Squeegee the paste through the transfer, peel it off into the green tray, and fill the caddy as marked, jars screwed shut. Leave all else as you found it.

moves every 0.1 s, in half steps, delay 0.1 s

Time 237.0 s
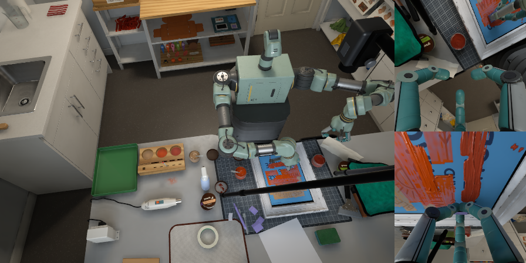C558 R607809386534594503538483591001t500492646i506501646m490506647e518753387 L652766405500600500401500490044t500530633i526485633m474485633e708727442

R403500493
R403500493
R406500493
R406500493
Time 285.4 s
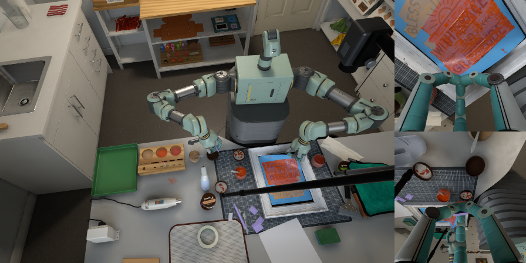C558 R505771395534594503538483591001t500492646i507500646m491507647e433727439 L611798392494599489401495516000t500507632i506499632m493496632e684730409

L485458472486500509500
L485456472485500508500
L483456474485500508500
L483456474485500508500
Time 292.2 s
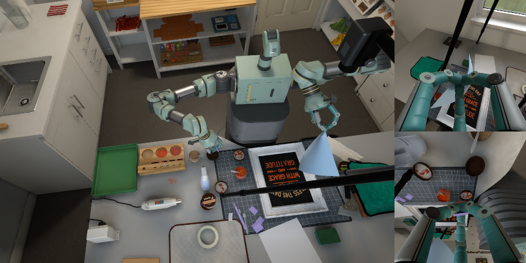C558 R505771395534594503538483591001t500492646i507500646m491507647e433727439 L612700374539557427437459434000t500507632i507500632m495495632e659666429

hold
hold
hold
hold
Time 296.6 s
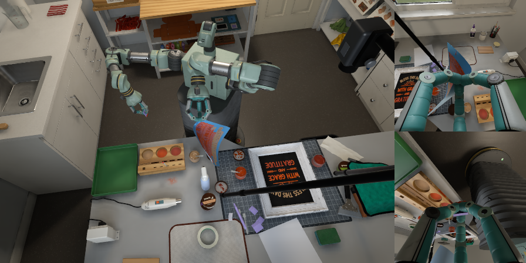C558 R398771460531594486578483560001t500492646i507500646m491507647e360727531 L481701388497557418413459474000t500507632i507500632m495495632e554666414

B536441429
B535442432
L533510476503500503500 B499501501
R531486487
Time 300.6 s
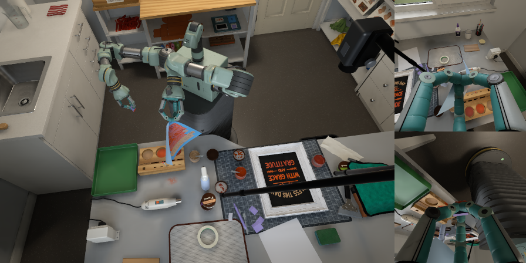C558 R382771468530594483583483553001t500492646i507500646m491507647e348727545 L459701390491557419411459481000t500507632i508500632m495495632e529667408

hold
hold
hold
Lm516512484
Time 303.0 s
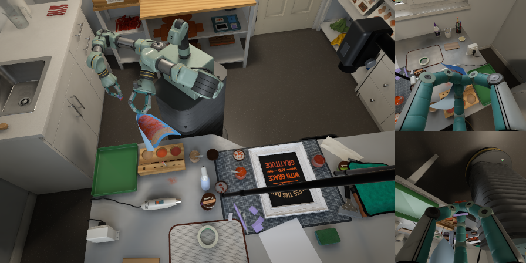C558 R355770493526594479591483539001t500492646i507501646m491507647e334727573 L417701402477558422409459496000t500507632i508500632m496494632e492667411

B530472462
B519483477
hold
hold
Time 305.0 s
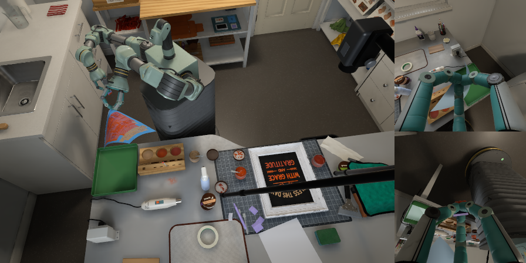C558 R338771504525594476594483530001t500492646i507501646m491507647e325727587 L391701408470557424409459505000t500507632i508501632m496495632e463667408

hold
L477514471503520500500
L451530444504542498500
L432546420504558498500
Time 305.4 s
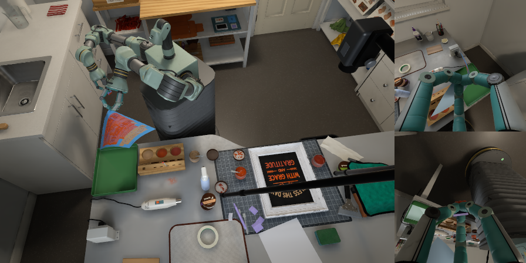C558 R338771504525594476594483530001t500492646i507501646m491507647e325727587 L389702406465558426409459511000t500507632i508501632m496494632e463668407

L428546416503560500500
L428546416501562501500
L430544420497560503500
L434542421496554504500
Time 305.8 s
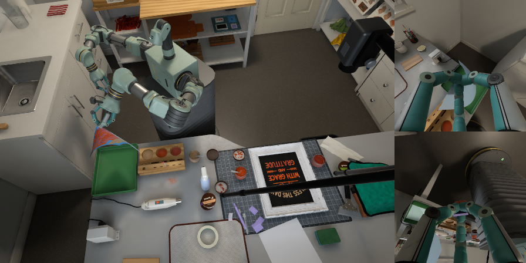C558 R338771504525594476594483530001t500492646i507501646m491507647e325727587 L374711392442560445419460542000t500507632i508501632m496494632e467687390

L440540424496544507500
L447536427497528506500
L454534434
L460532437499504501500
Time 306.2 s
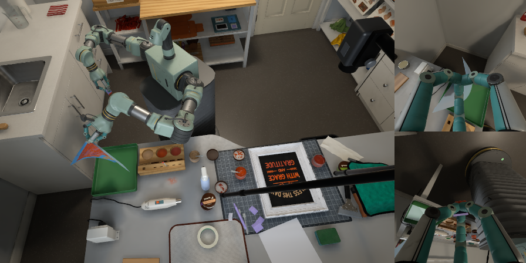C558 R338771504525594476594483530001t500492646i507501646m491507647e325727587 L363719379429558460432459561000t500507632i508501632m496495632e469704381

L462532438
L463532437
L463530437
L466528442
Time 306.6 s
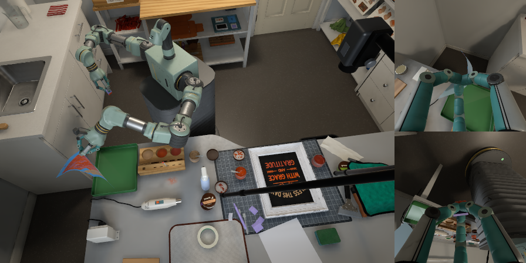C558 R338771504525594476594483530001t500492646i507501646m491507647e325727587 L355725367428557460433459562000t500507632i508501632m496494632e465710380

L468524446
L474518452
L477512457
L478512461
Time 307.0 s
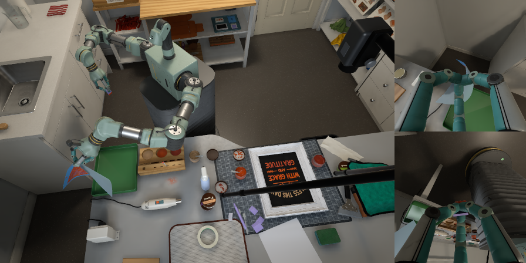C558 R338771504525594476594483530001t500492646i507501646m491507647e325727587 L349729357428557460433459562000t500507632i508501632m496494632e460714379

L481512464
L487518475500500500500
L495526490501500499500
L506536511503500497500
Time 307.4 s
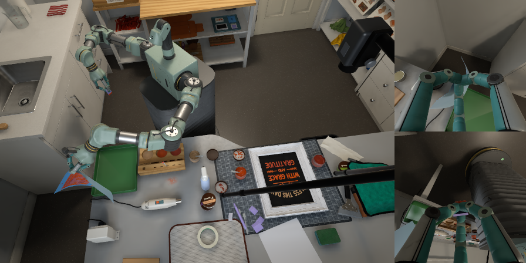C558 R338771504525594476594483530001t500492646i507501646m491507647e325727587 L346733351428558460433459562000t500507632i508501632m496494632e456717380

L514542526503500494500
L520548534503500494500
L520548537503500494500
L520550537503500494500
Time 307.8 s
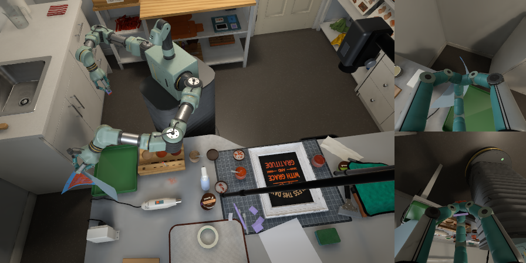C558 R338771504525594476594483530001t500492646i507501646m491507647e325727587 L348741356430560461432460561000t500507632i508501632m496494632e458719379

L520550537504500493500
L520550537504500493500
L520548537505500494500
L519546536504500496500
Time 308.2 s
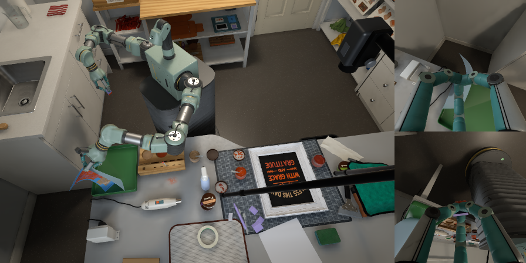C558 R338771504525594476594483530001t500492646i507501646m491507647e325727587 L351751362433564463430462560000t500507632i508501632m496494632e460722378

L519544533504500496500
L514530523501500496500
L508514512
hold
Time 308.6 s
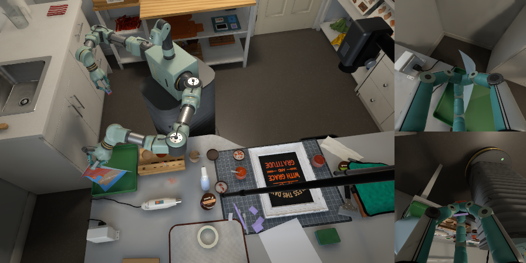C558 R338771504525594476594483530001t500492646i507501646m491507647e325727587 L354758368435566464429462559000t500507632i508501632m496494632e461725377

hold
hold
hold
hold
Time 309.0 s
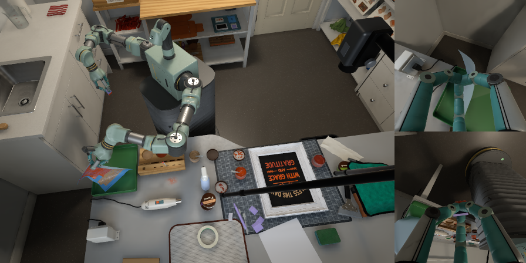C558 R338771504525594476594483530001t500492646i507501646m491507647e325727587 L353758368435567464429463559000t500507632i508501632m496494632e461725377

hold
hold
hold
hold
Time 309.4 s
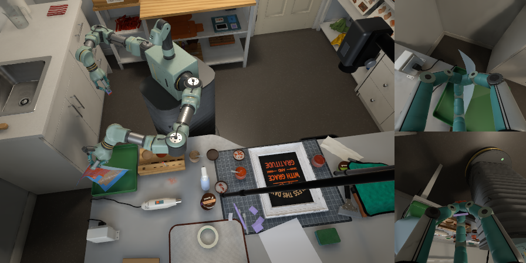C558 R338771504525594476594483530001t500492646i507501646m491507647e325727587 L353758368435567464429463559000t500507632i508501632m496494632e461725377

hold
hold
hold
hold
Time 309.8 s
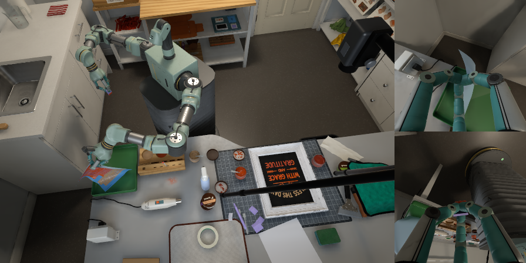C558 R338771504525594476594483530001t500492646i507501646m491507647e325727587 L353758368435567464429463559000t500507632i508501632m496494632e461725377

hold
hold
hold
hold
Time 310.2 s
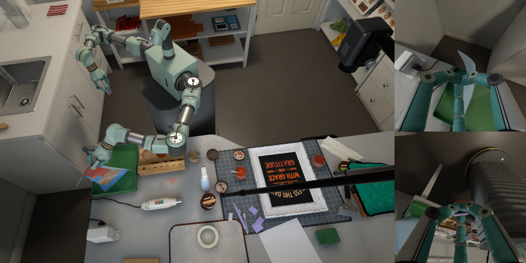C558 R338771504525594476594483530001t500492646i507501646m491507647e325727587 L353758368435567464429463559000t500507632i508501632m496494632e461725377

hold
hold
hold
hold
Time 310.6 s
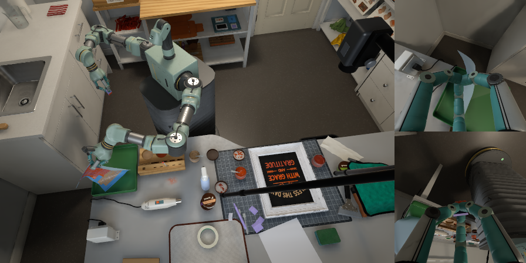C558 R338771504525594476594483530001t500492646i507501646m491507647e325727587 L353758368435567464429463559000t500507632i508501632m496494632e461725377

hold
hold
hold
hold
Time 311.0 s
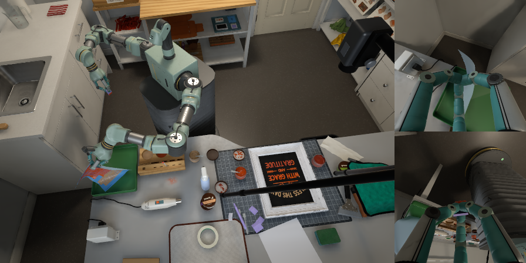C558 R338771504525594476594483530001t500492646i507501646m491507647e325727587 L353758368435567464429463559000t500507632i508501632m496494632e461725377

hold
hold
hold
hold
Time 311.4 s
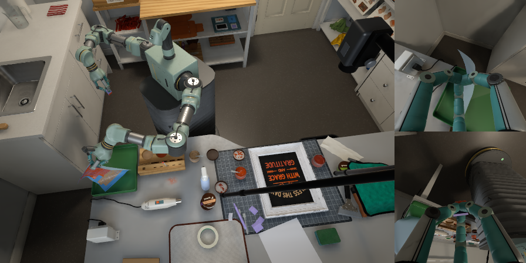C558 R338771504525594476594483530001t500492646i507501646m491507647e325727587 L353758368435567464429463559000t500507632i508501632m496494632e461725377

hold
hold
hold
hold
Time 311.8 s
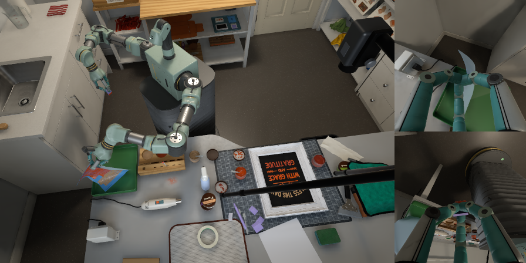C558 R338771504525594476594483530001t500492646i507501646m491507647e325727587 L353758368435567464429463559000t500507632i508501632m496494632e461725377

hold
hold
hold
hold
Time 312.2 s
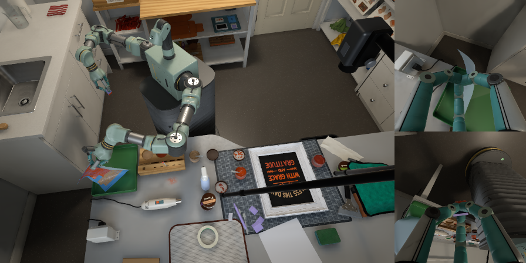C558 R338771504525594476594483530001t500492646i507501646m491507647e325727587 L353758368435567464429463559000t500507632i508501632m496494632e461725377

hold
hold
hold
L498480490501510501500
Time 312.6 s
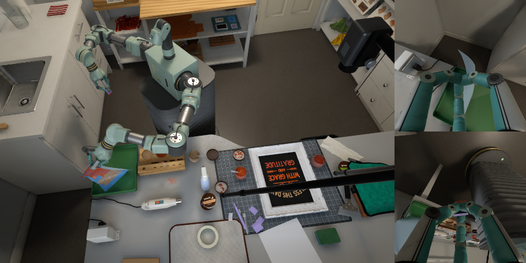C558 R338771504525594476594483530001t500492646i507501646m491507647e325727587 L353758368435567464429463559000t500507632i508501632m496494632e461725377

L492460479500518503500
L489446468500526503500
L486444468499526504500
L484442467499526507500
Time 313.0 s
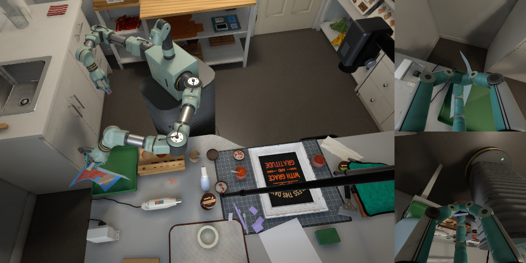C558 R338771504525594476594483530001t500492646i507501646m491507647e325727587 L352752364431566471436462567000t500507632i508501632m496494632e462724377

L486442468499526507500
L486442468499526507500
L486442468498528509500
L486444468498526509500
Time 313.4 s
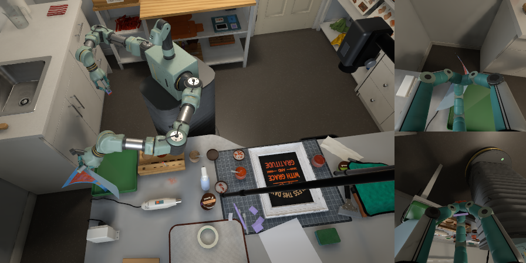C558 R338771504525594476594483530001t500492646i507501646m491507647e325727587 L348742359424563483449460576000t500507632i508501632m496494632e461722378

L486446468498526509500
L486446468498524509500
L487448472498524509500
L492462482497516506500
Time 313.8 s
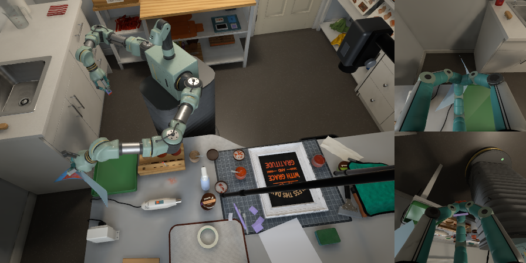C558 R338771504525594476594483530001t500492646i507501646m491507647e325727587 L345732353419559495464459584000t500507632i508501632m496494632e456721379

L497480492
L501492499499502501500
hold
hold
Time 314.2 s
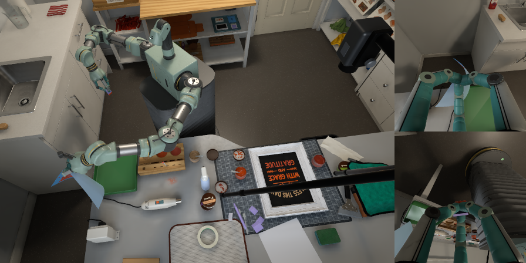C558 R338771504525594476594483530001t500492646i507501646m491507647e325727587 L344729351418557499470459586000t500507632i508501632m496494632e452719380

hold
hold
hold
hold
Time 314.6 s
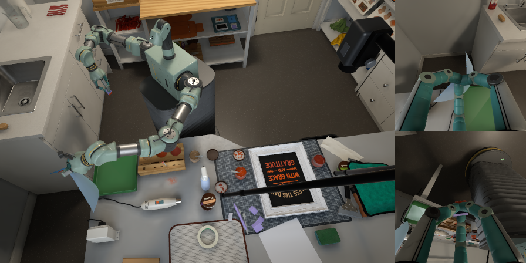C558 R338771504525594476594483530001t500492646i507501646m491507647e325727587 L344729351418557499470459586000t500507632i508501632m496494632e452719380

hold
L510512498
L517526496
L521538498
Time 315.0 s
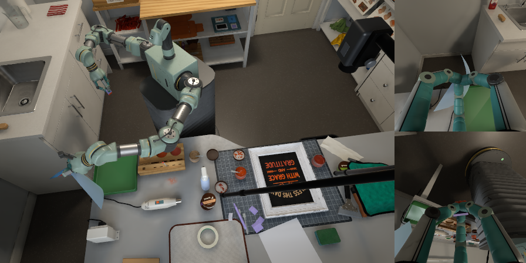C558 R338771504525594476594483530001t500492646i507501646m491507647e325727587 L344730351418557499470459586000t500507632i508501632m496494632e453720380

L523540505500500497500
L522544517
L520544529500500494500
L520544534500500494500
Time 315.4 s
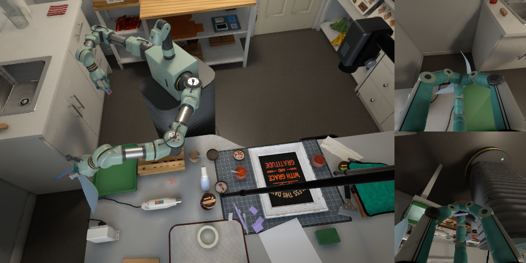C558 R338771504525594476594483530001t500492646i507501646m491507647e325727587 L348738352419558498469459586000t500507632i508501632m496494632e458724378

L519544536500502492500
L520546534500500492500
L517546537501500493500
L519546536501500493500
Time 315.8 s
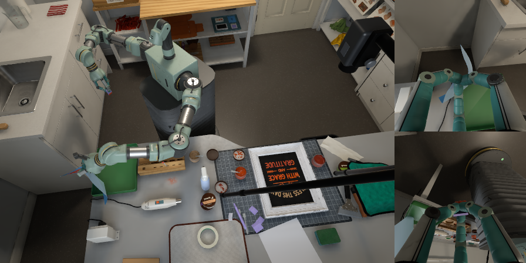C558 R338771504525594476594483530001t500492646i507501646m491507647e325727587 L351747358422562498467461586000t500507632i508501632m497494632e463727377

L519544536501502493500
L519544536501502493500
L517540532501500493500
L511526524
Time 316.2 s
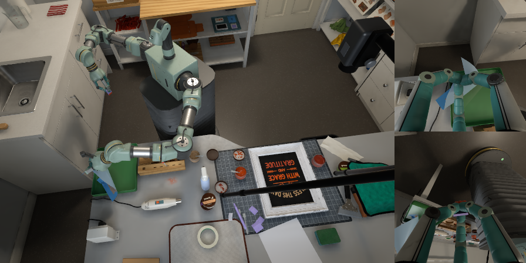C558 R338771504525594476594483530001t500492646i507501646m491507647e325727587 L354755364424565499466462586000t500507632i508501632m497494632e467730376

L506512514
hold
hold
hold
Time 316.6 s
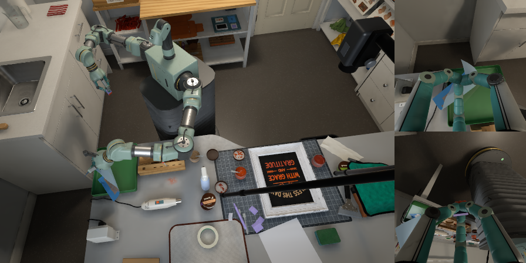C558 R338771504525594476594483530001t500492646i507501646m491507647e325727587 L355758367425567499465462586000t500507632i508501632m497494632e468731376

hold
hold
hold
hold
